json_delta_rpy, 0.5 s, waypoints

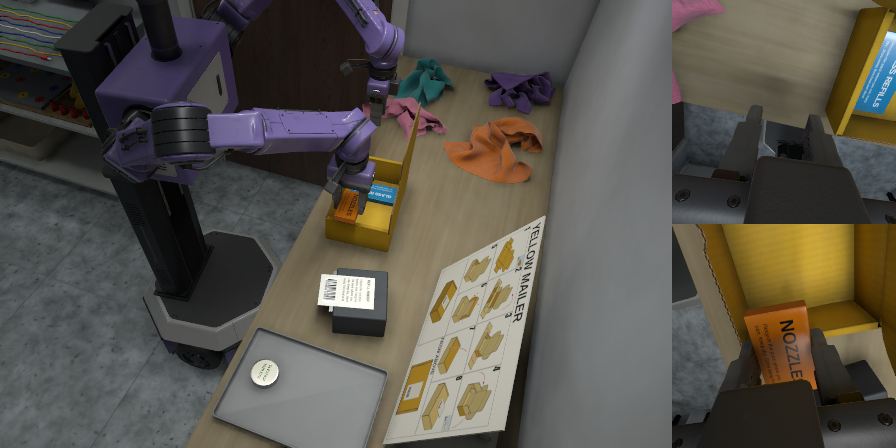R 507 -153 920, 0 -1 -100, 100 -8 0, 47. L 519 148 947, 0 0 -100, -6 -100 0, 40. Base. Camera 634 -915 1766, -13 63 -76, 98 22 1

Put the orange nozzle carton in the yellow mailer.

{"right": {"position": {"x": 5.6, "y": 63.0, "z": -11.0}, "rotation": {"roll": 0.3, "pitch": 0.2, "yaw": -1.4}, "grip": 0.47}, "left": {"position": {"x": 0.5, "y": -0.4, "z": -0.1}}}
